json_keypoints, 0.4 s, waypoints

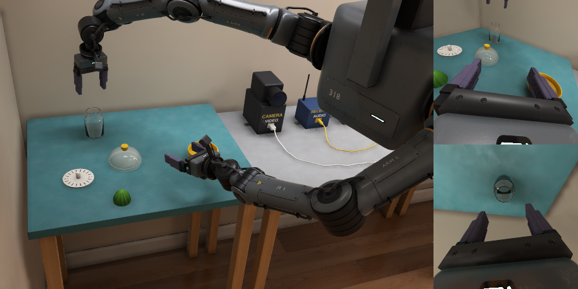R 456 -770 191, 1 -13 -99, 100 2 0, 76. L 339 -380 120, 11 -97 -20, -99 -12 0, 94. Base. Camera 981 550 911, -53 -64 -55, -80 59 9
{"right": {"points": [454.9, -753.9, 310.0, 407.6, -770.9, 190.9, 503.6, -768.5, 191.1]}, "left": {"points": [324.9, -262.9, 144.0, 281.9, -386.3, 120.0, 395.2, -373.1, 120.1]}, "base": [0.0, 0.0, 0.000]}

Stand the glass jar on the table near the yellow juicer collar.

{"right": {"points": [454.9, -753.1, 249.9, 407.6, -770.1, 130.8, 503.6, -767.6, 131.0]}, "left": {"points": [324.5, -263.3, 88.0, 281.5, -386.7, 64.0, 394.7, -373.5, 64.2]}}
